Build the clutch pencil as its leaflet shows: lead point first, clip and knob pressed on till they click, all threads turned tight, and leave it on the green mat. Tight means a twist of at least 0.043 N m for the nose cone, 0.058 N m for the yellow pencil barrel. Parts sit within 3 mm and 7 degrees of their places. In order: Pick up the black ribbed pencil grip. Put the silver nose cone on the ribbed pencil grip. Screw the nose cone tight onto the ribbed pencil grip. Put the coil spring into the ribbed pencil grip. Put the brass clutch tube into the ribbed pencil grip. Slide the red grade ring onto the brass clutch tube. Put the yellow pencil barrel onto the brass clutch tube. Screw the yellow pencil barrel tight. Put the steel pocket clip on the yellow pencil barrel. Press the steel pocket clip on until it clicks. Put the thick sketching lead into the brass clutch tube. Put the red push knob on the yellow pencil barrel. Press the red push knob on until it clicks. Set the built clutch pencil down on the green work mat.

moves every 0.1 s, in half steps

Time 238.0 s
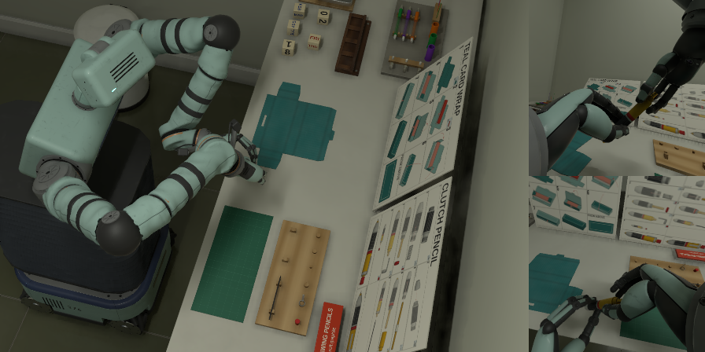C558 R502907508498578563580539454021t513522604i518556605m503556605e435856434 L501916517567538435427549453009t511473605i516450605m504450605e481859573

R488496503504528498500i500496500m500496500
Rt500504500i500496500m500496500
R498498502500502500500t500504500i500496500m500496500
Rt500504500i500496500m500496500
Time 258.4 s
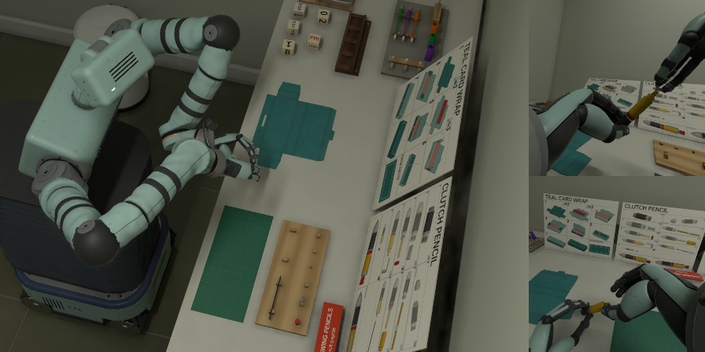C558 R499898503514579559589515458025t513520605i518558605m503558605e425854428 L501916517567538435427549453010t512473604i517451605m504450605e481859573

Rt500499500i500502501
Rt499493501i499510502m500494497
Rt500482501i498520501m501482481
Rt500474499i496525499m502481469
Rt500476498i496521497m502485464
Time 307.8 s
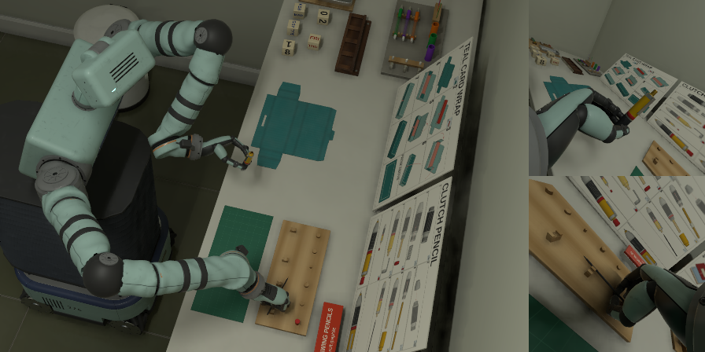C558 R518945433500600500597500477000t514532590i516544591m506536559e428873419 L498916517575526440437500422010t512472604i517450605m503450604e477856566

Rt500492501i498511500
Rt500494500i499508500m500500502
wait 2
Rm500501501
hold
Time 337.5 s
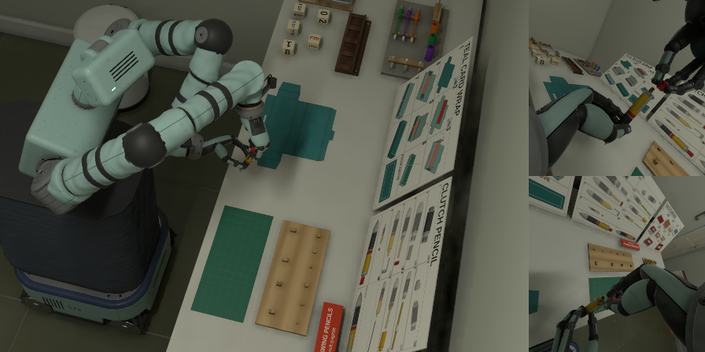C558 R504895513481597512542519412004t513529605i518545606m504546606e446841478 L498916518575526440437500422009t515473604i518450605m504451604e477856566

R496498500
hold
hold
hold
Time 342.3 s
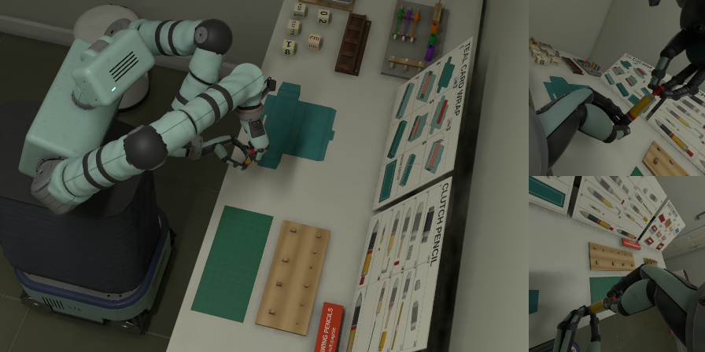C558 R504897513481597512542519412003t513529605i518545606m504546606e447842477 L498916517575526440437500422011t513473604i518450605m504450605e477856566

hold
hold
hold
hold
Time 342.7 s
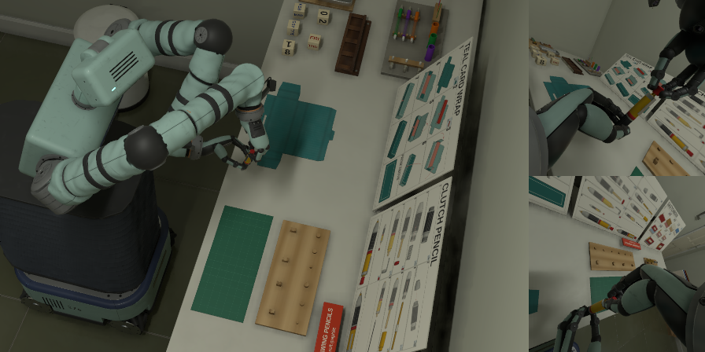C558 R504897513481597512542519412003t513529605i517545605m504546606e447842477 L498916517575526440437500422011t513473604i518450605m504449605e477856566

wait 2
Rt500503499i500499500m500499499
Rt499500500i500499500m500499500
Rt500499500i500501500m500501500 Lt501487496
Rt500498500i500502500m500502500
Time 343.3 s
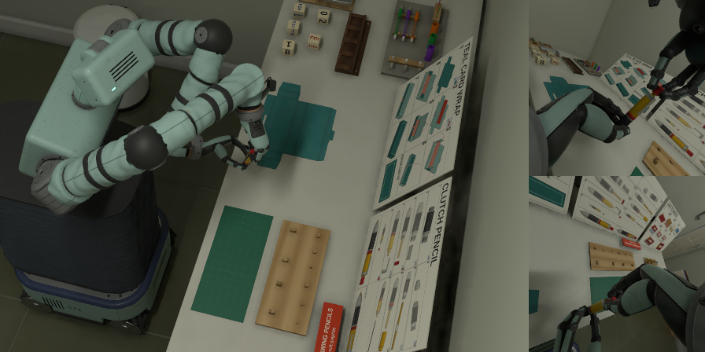C558 R504897513481597512542519412006t513528605i518545605m503547606e447842477 L498916517575526440437500422011t513473604i518450605m504449605e477856566

Rt500498500i500503500m500503500
Rt500497500i500503500m500503500
Rt500495500i500507500m500507500
Rt500497500
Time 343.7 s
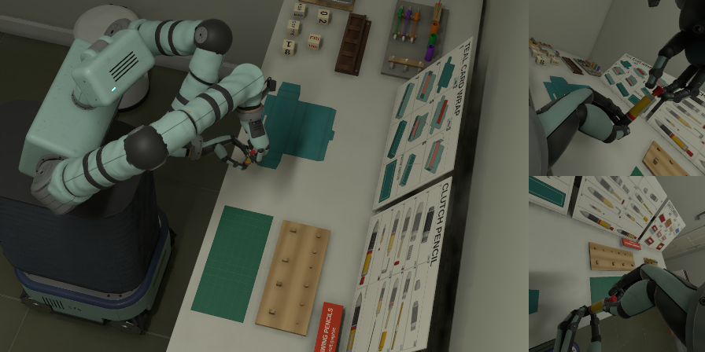C558 R504897513481597512542519412015t513524605i518551605m503552606e447842477 L498916517575526440437500422011t513473604i518450605m504449605e477856566

Rt500499499
Rm500501500
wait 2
R498492500
R500486498
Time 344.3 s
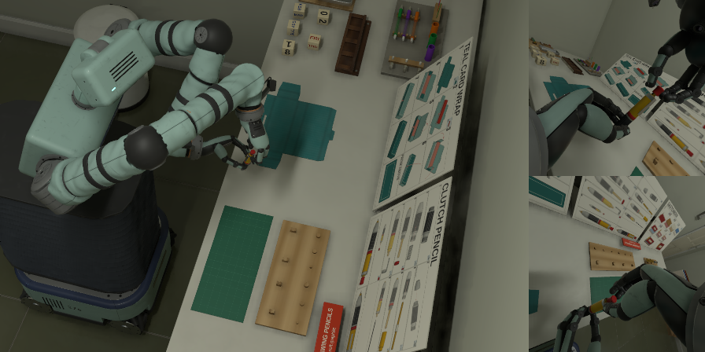C558 R504897513481597512543519412017t513524604i518554605m503554606e447842478 L498916517575526440437500422011t513473604i518450605m504449605e477856566

R500482498
R500482498
R500484498
hold
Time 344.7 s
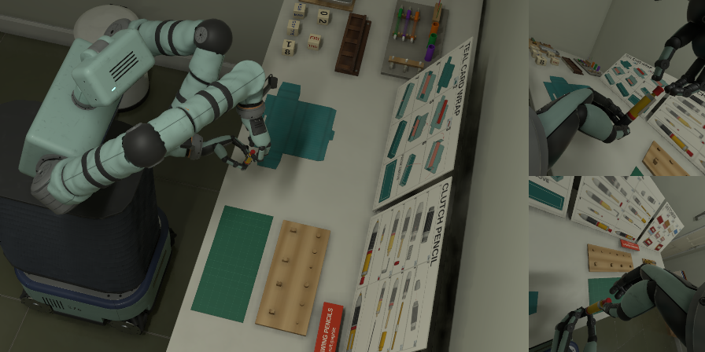C558 R504893512481597512542519412017t513524604i518554605m503554606e446841478 L498916517575526440437500422011t513473604i518450605m504449605e477856566

hold
hold
Rt500504500i500495500m500494500
hold
Rt500504500i500495500m500494499
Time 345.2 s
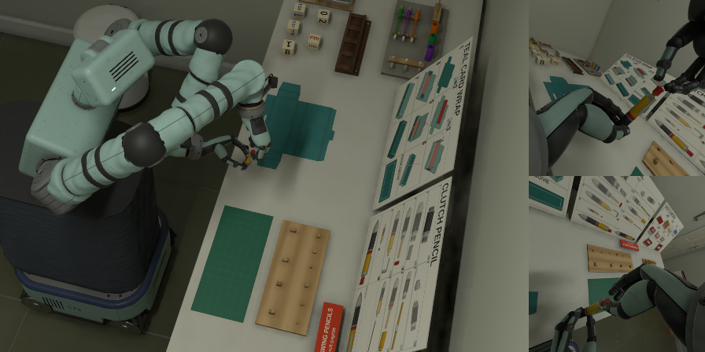C558 R504893512481597512543519412010t513527604i518550605m503549606e446841478 L498916517575526440437500422011t513473604i518450605m504449605e477856566

Rt500504500i500494500m500494499
Rt500504500i500495500m500494500
Rt500504500i500494500
Rt500504500m500496500
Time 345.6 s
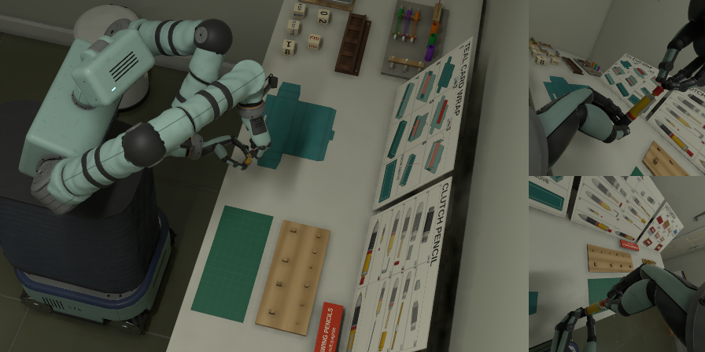C558 R504893512481597512542519412000t513531604i518544606m503543606e446841478 L498916517575526440437500422011t513473604i518450605m504449605e477856566

Rt500504500i500497499
Rt500504500
Ri500498500
Rt501508497i499493498m500497499
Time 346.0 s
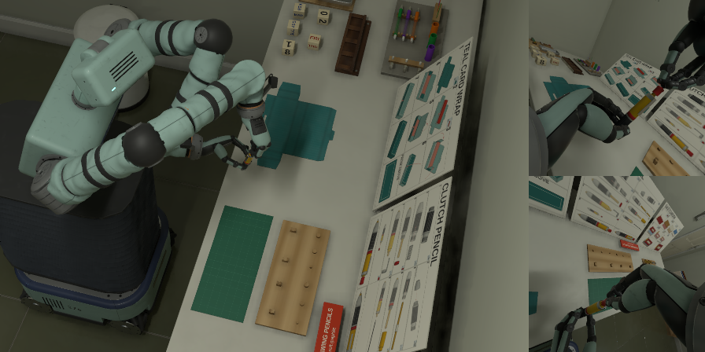C558 R504893512481597512542519412000t513534605i518543606m503542605e446841478 L498916517575526440437500422011t513473604i518450605m504449605e477856566

Rt501511496i499491497m500496498
Rt500503499i500496499m500499500
R498498500
R496502500
R496504502
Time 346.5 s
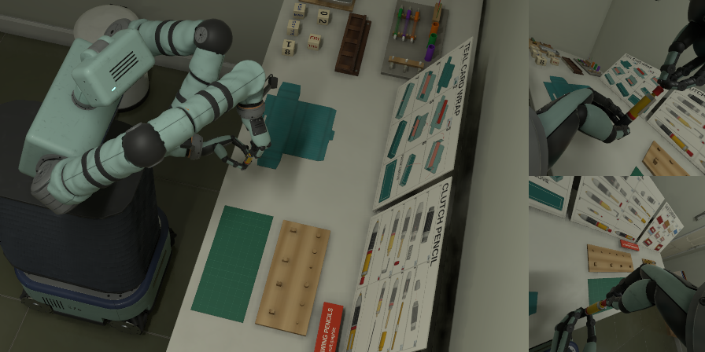C558 R504894512481597512543519412000t512534604i518542605m503541605e446841478 L498916517575526440437500422011t513473604i518450605m504449605e477856566

R496502502m500500499
R498502502
hold
Rt502515493i498489495m501496498 L498496500
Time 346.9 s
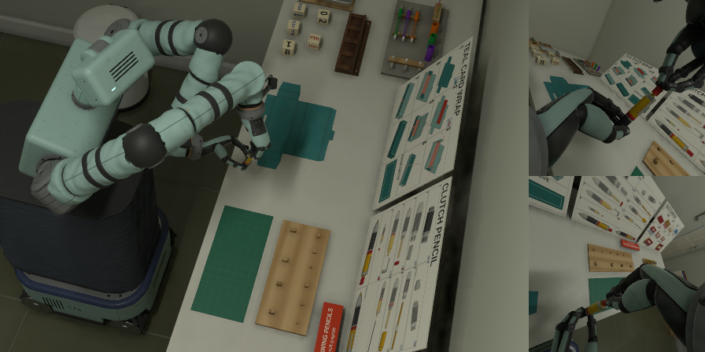C558 R504894512481597512543519412000t512534604i518542605m503541604e446842478 L498916517575526440437500422011t512473604i518450605m504449605e477856566

Rt504527486i497482490m501492496
Rt505532481i498478487m501490494
Rt505527485i499479488m500490495
Rt504520490i498483492m500493497 Lt503480493i499513495m500506498
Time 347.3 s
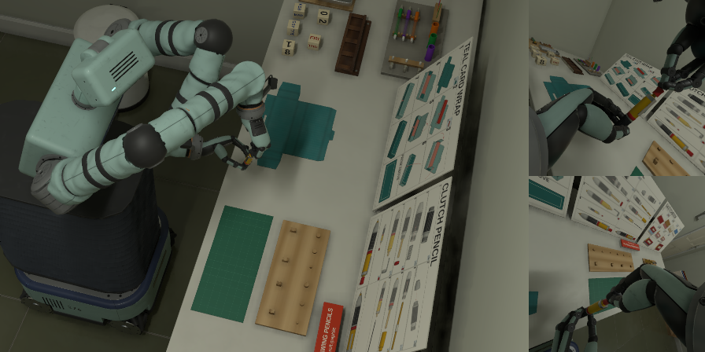C558 R504894512481597512542519412000t511539603i518540604m504539604e446842478 L498916517575526440437500422011t512473604i518450605m504449605e477856566

Ri498486493m500494497 Lt504477491i499515494m500507497
Rt504520490i498486493m500494496
Rt503515493i498488494m499496497 Lt504477491
Rt504517492i498488494m501495497
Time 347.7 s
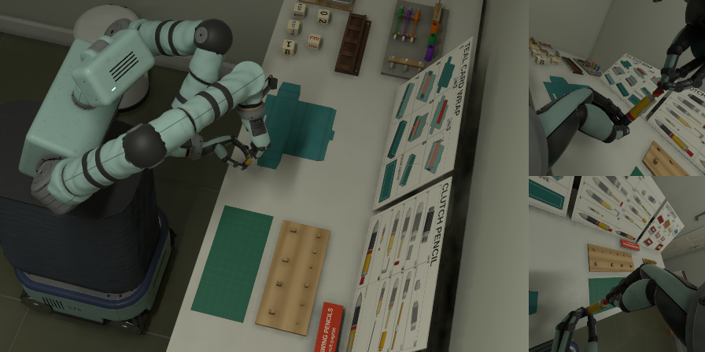C558 R504895512481597512542519412000t511539603i518539605m504539604e446842478 L498916517575526440437500422010t512473604i517450605m503450605e477856566

hold
Rt505520489i498485492m501494496
Rt505521489m500493496
R498494500t505522488i498484492
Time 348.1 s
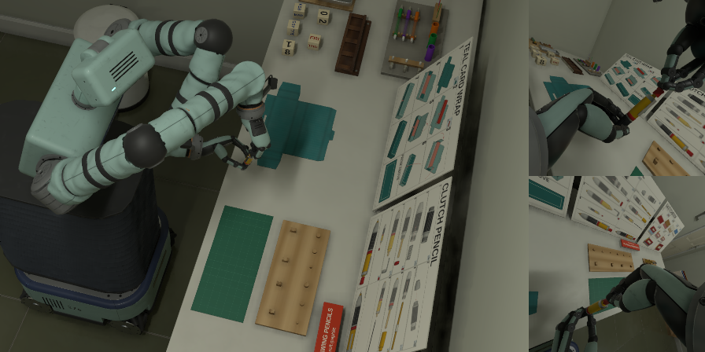C558 R504894512481597512543519412000t511540602i517539604m502539604e446842478 L498916517575526440437500422010t512473604i517450605m503450605e477856566

Rt505519490i498486493m501494497
R498494498t505518491m502495497
R498494498t504513494i499490495m502496498
Rt503511495i499492496
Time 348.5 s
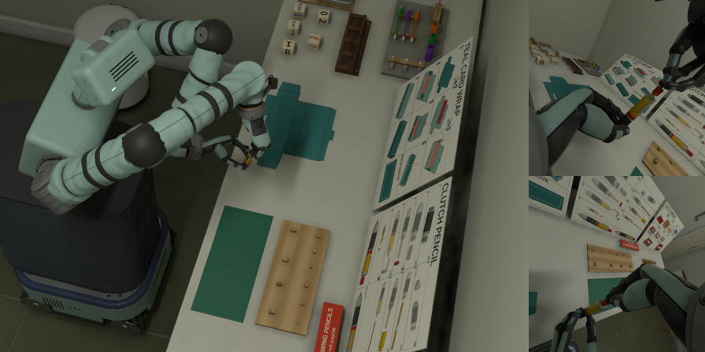C558 R504894512481597512542519412000t511540603i518539604m504540604e446841478 L498916517575526440437500422010t512473604i517450605m503450605e477856566

Rt504514493i498490495
Rt505523487i497483491m500492495
Rt503516492i496490495m500494497
Rt503518490i496489494m499493496
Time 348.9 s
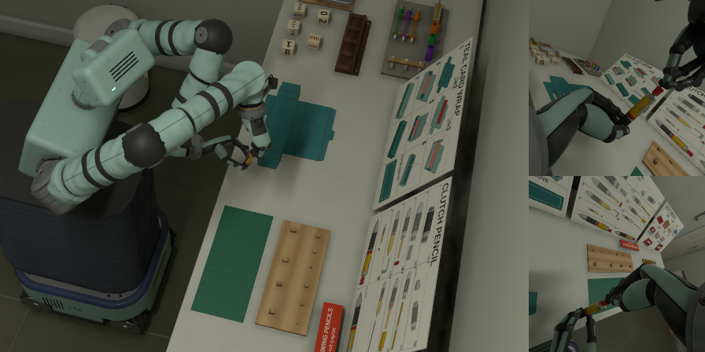C558 R504894512481597512542519412000t512541602i518538604m505540604e446841478 L498916517575526440437500422010t512473604i517450605m503450605e477856566

Rt502513493i498491496m498496498
Rt501504498i500498499m499499500
Rt501500499i501500500m501500501
Rt501496500i503502501m500501501
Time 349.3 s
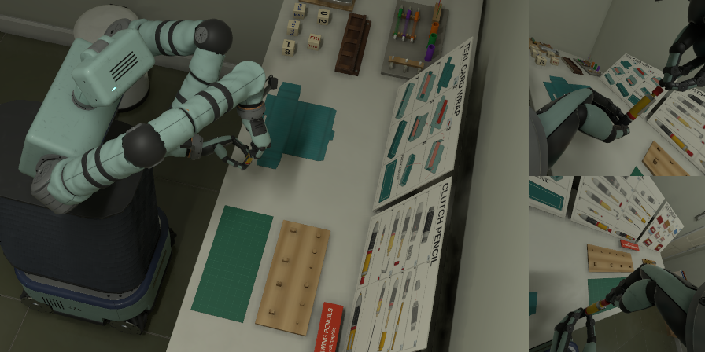C558 R504894512481597512542519412000t511540602i518538604m503540605e446841478 L498916517575526440437500422010t512473604i517450605m503450605e477856566

Rt500496500i502503501m500502501
Rt499497500m500502501
hold
R498498502i501502501
R496502502
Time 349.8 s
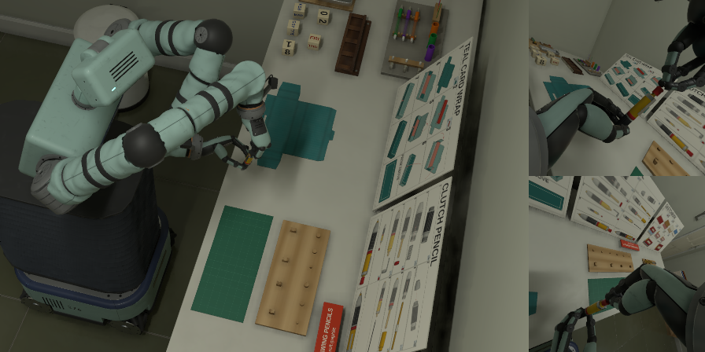C558 R504894512481597512542519412000t511538601i519539604m503540605e446841478 L498916517575526440437500422010t512473604i517450605m503450605e477856566

R496504502
R496504502i501502501
R496504502t499501500i500499500m500501500
R496506502t501513494i498491496m500496497
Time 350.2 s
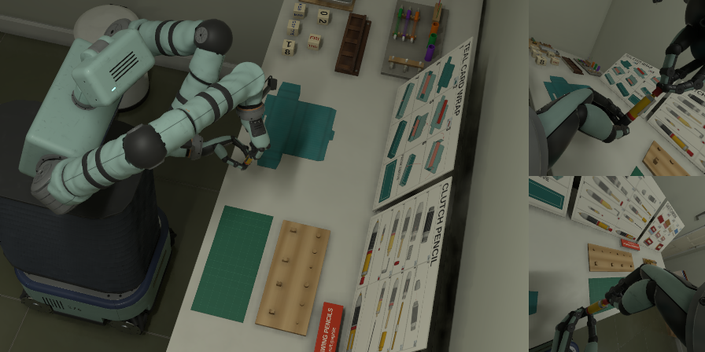C558 R504895512481597512542519412000t511540601i520540605m503541605e446842478 L498916517575526440437500422010t512473604i517450605m503450605e477856566

R496506502t503523487i497483491m501491495
R496506502t504524485m501490494
R496504502t503520488i497487492
Rt503518489i499486491
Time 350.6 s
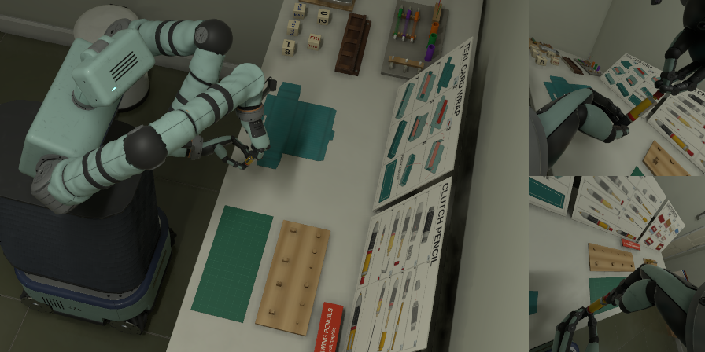C558 R504896512481597512543519412000t513545599i517534602m506539604e446842477 L498917517575526440437500422010t511473604i517450605m503450604e477856566

Rt503520488
hold
Rt504520488i499487492m499492495
hold
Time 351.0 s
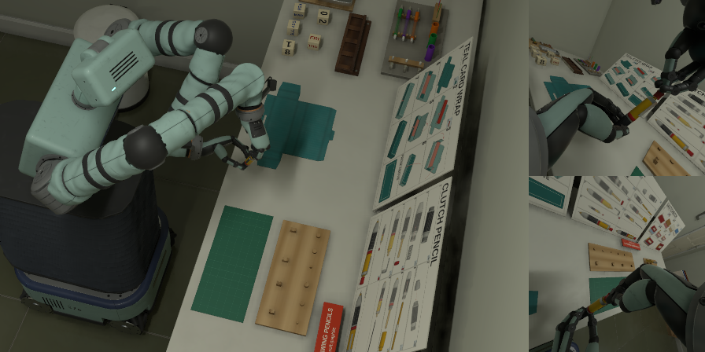C558 R504896512481597512543519412000t512546599i517534602m504540604e446842477 L498917517575526440437500422010t511473604i517450605m503450604e477856566

Rt504520488
Rm501491495
hold
Rt504511494i499490494m502493496
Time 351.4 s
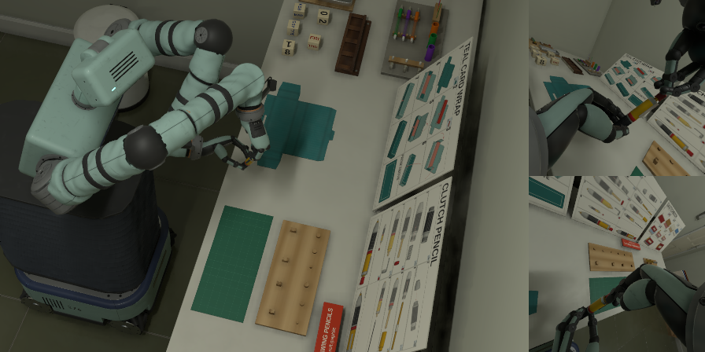C558 R504896512481597512543519412000t511549598i517534602m503540604e446842477 L498916517575526440437500422010t511473604i517451605m503449604e477856566

Rt503504499i500494496m501495497
R496498502t501497503i501499498m499497499
R498494500t499490506i502504500m498500501
R498490500t499489506i503505500m499501501
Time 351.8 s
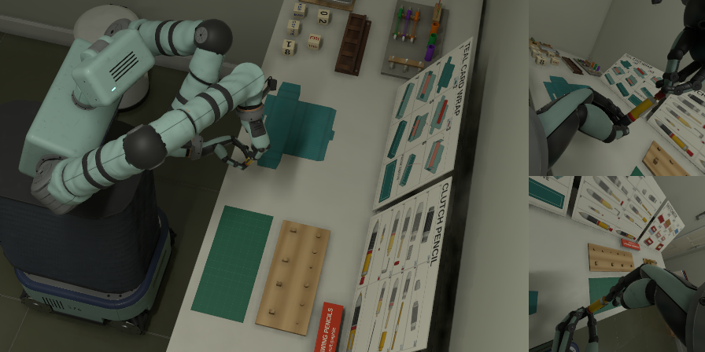C558 R504895512481597512543519412000t512548600i519537602m503540605e446842478 L498916517575526440437500422010t511473604i517450605m503450604e477856566

R500488500
R500488498t499489504i501503500
R500490498
R498492500t498490503i501502501
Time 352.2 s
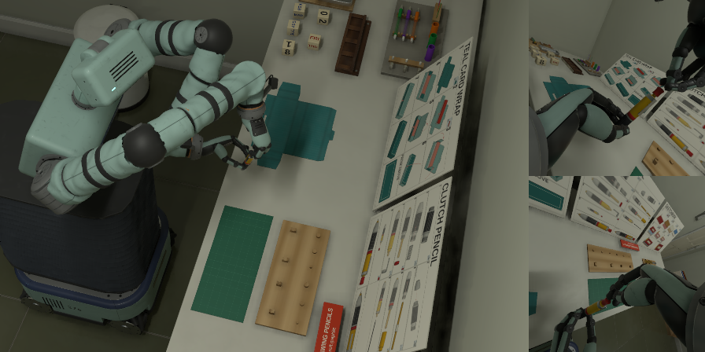C558 R505894512481597512542519412000t512547601i519539601m503541605e446841478 L498916517575526440437500422010t512473604i517450605m503450604e477856566

hold
Ri502502501
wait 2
Rt497488504i501503501m500502500
Rt497482505i501510502m499509501
Rt497477505i502516502m500514501
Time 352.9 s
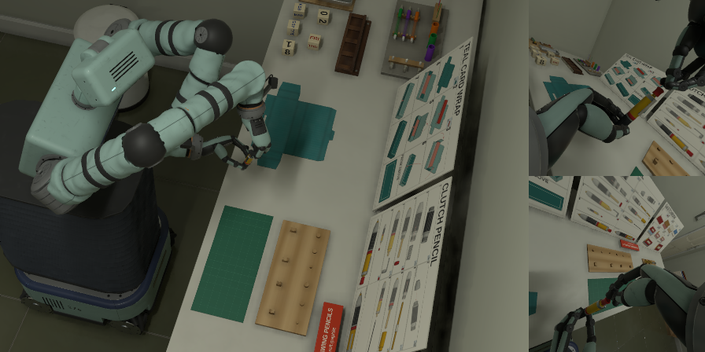C558 R504893512481597512542519412000t512544603i521541602m503542605e446841478 L498916517575526440437500422010t512473604i517450605m503450604e477856566

Rt497479504i502516502
Rt499485501i501510501m501509500
Ri499504501
Rt501497499
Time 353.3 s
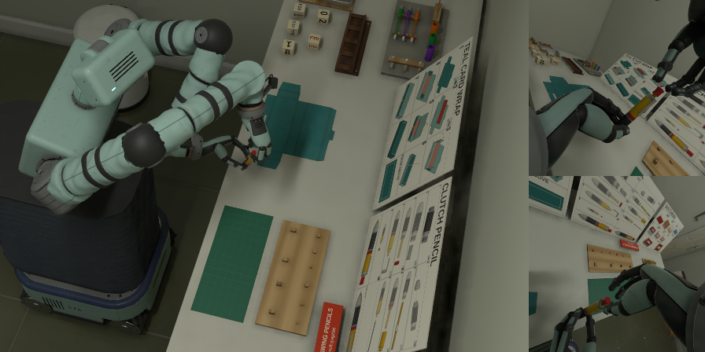C558 R504893512481597512542519412019t509524606i522556604m503555606e446841478 L498916517575526440437500422010t512473604i517450605m503450604e477856566

Rt501499499i498500501
Rt502500499
Ri498500500
hold
Ri498500500
hold
Rt501501500i499499501
hold
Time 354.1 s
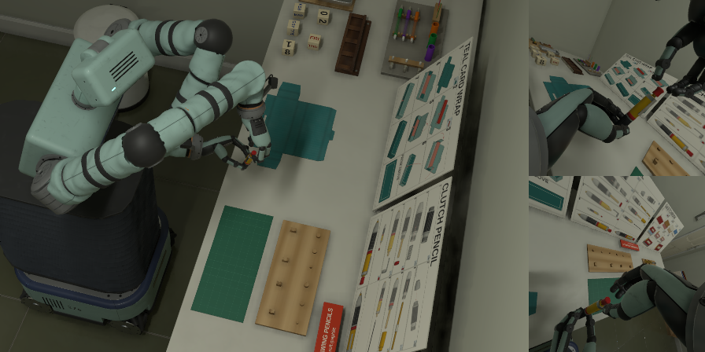C558 R504893512481597512542519412021t512523605i518556605m503556606e446841478 L498916517575526440437500422010t512473604i517450605m503450604e477856566

hold
Rt501500499
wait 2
R498500500502500500500
R498502500506500503500
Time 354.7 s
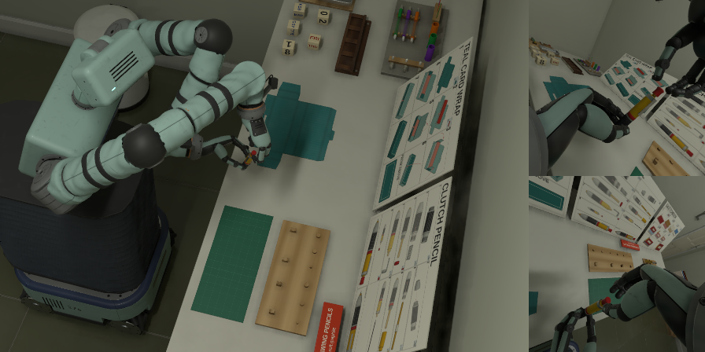C558 R504894512481597513542521412020t513523604i518555605m503556606e446841478 L498916517575526440437500422010t512473604i517450605m503450604e477856566

R500506498508500503500
R500508498509500505500
R498506498509500505500
R498504500507500505500
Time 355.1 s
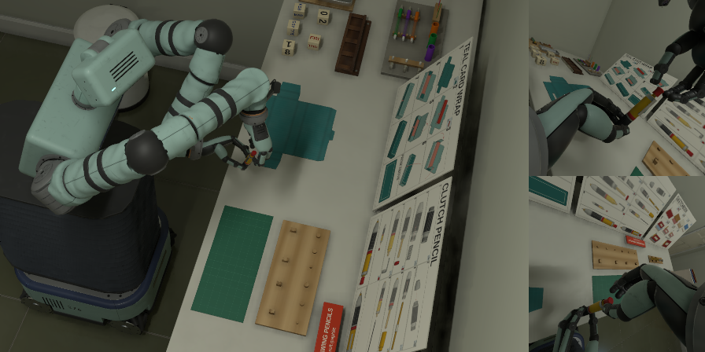C558 R505896512477595520542528413020t513523604i518555605m503556606e447843475 L498916517575526440437500422010t512473604i517450605m503450604e477856566

R498502500
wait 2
Ri500498500m500498500
Rt500504501i500494500m500494500
hold
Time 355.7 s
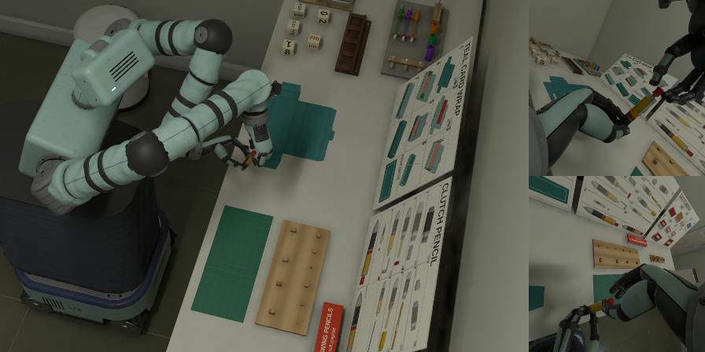C558 R505896512476595521541529414018t513523604i518554606m503554606e448844475 L498916517575526440437500422010t512473604i517450605m503450604e477856566

Rt500504500i500494500m500494500
Rt500506500i500494500m500494500
Rt500506500i500494500m500494500
Rt500505500i500494500m500494500
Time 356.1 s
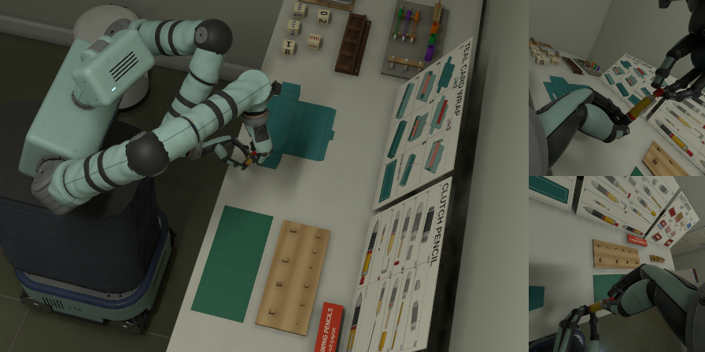C558 R505896512476595521541529414006t513528605i518547606m503547606e448844475 L498916517575526440437500422010t512473604i517450605m503450604e477856566

Rt500503499i499497499m501498499
Rt500508497i499495498m501498498
Ri499496498
Ri500499498
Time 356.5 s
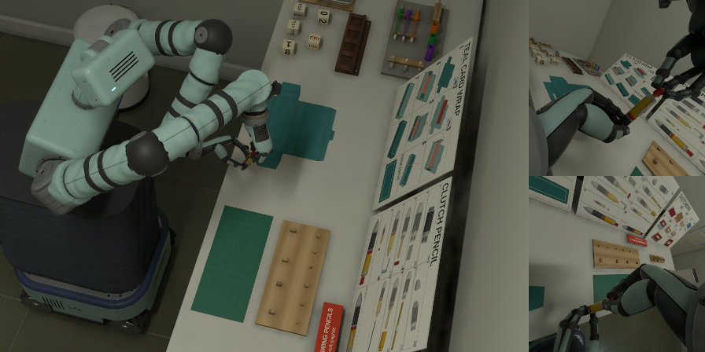C558 R505896512476595521541529414004t512528605i518543606m504546606e448844475 L498916517575526440437500422010t512473604i517450605m503450604e477856566

Rt501506498i500501499
Rm500498499
Ri500498499
hold
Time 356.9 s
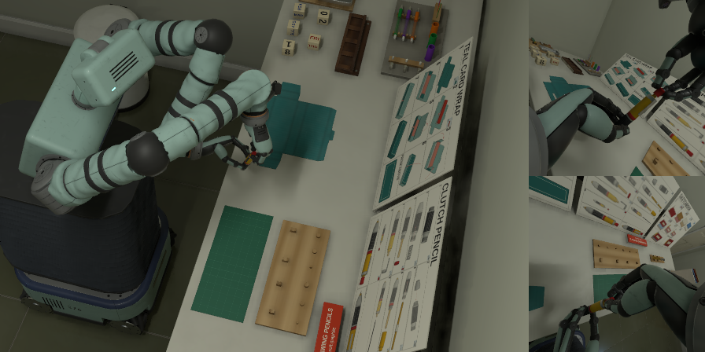C558 R505896512476595521541529414005t513529604i518546605m503547606e448844475 L498916517575526440437500422010t512473604i517450605m503450604e477856566

Rt501506498
Rt501510497i499494498m500496498
Rt501514495i499491496m500494497
R496500502t501515495i499490496
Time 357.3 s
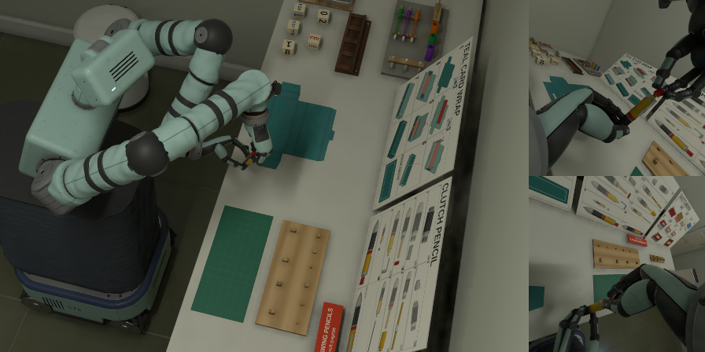C558 R505896512476595521541529414003t513530604i518545605m503547606e448844475 L498916517575526440437500422010t512473604i517450605m503450604e477856566

R496502502i499490496m501493497
R496504502
R496506504
R496506504t501516494m500492496
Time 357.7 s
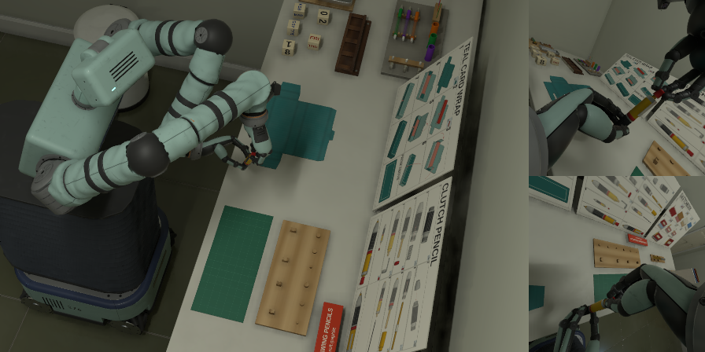C558 R505897512476595521541529414002t513531604i518544605m504547606e448844474 L498917517575526440437500422010t511473604i517450605m503449605e477856566

R496506504t501517493i498491496m500491496
hold
hold
Ri500490495
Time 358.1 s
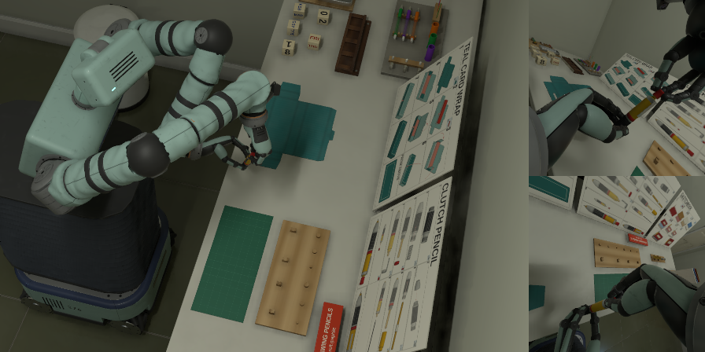C558 R504898512476595521541529414001t513532604i517544605m502547605e448844474 L498917517575526440437500422010t511472604i517450605m503449605e477856566

hold
hold
hold
Ri498492497 Lt507477491i500516494m500507498
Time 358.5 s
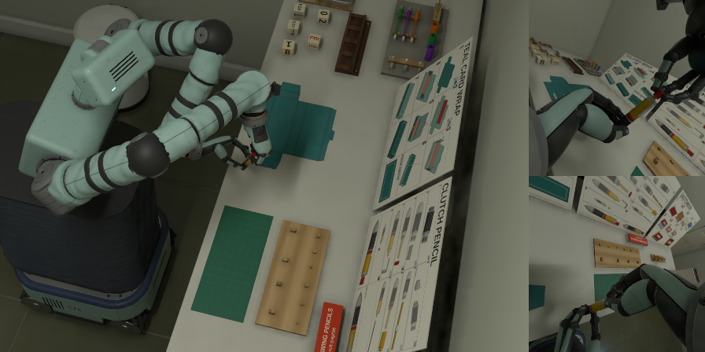C558 R504898512476595521541529414000t513533604i518542604m502547606e448844474 L498917517575526440437500422010t511472604i517450605m503449605e477856566

hold
Rt500514494i499495498m502489494
Rm502490495 Li497516493
hold
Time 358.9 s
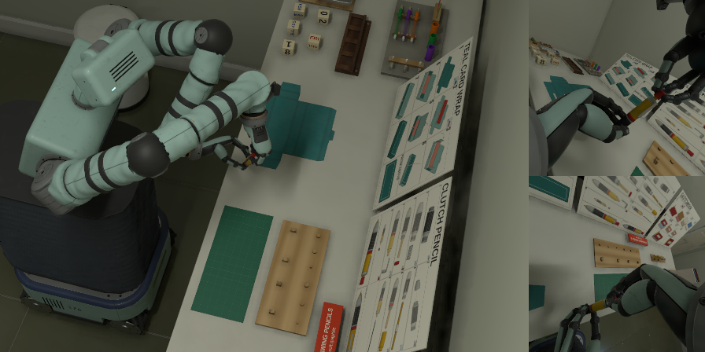C558 R504898512476595521541529414000t513533603i518541604m503548606e448844474 L498917517575526440437500422010t511473604i520451606m503449605e477856566

R496504502
R496504504
R495504505i499495498m501488494
R495506505
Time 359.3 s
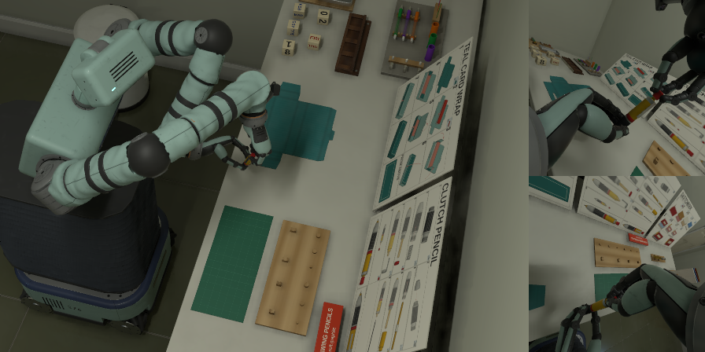C558 R504898512476595521541529414000t513533603i518541604m503548606e448844474 L498917517575526440437500422010t511473604i516451606m503449605e477856566

hold
hold
hold
hold
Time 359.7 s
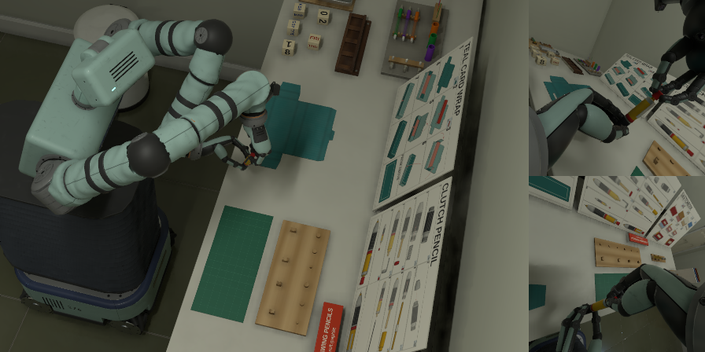C558 R504898513476595521541529414000t513533603i517541604m502548606e448844474 L498917517575526440437500422010t511473604i516451606m503449605e477856566

hold
Rt501514495m502487494
hold
hold
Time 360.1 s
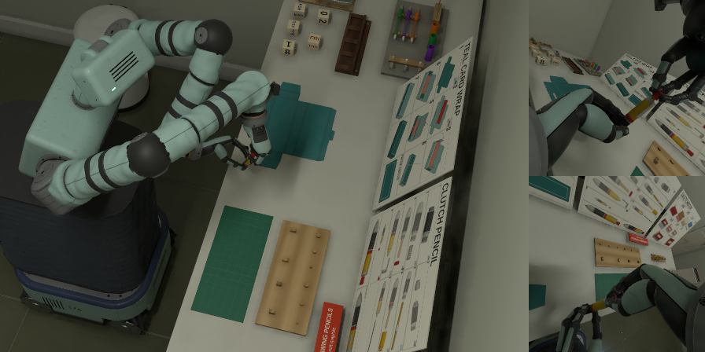C558 R504898513476595521541529414000t513534603i517540603m501547605e448844474 L498917517575526440437500422010t511473604i516451606m503449605e477856566

Rt501515494i499493497m503492497
hold
hold
hold
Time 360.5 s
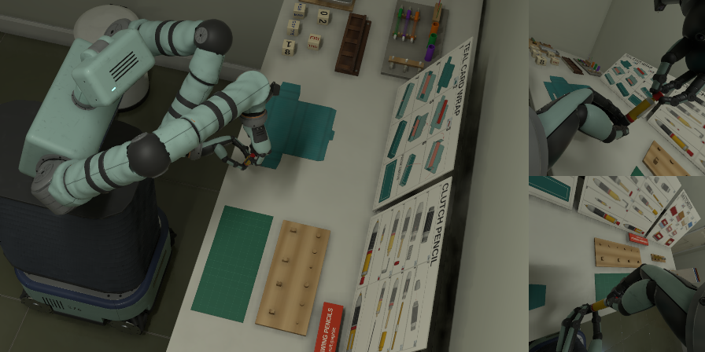C558 R504898513476595521541529414000t511534603i516539604m502550607e448844474 L498917517575526440437500422010t511473604i516451606m503449605e477856566

R496502502i500492496m502488495
hold
Lt508477490i501515493m501508496
R496500502
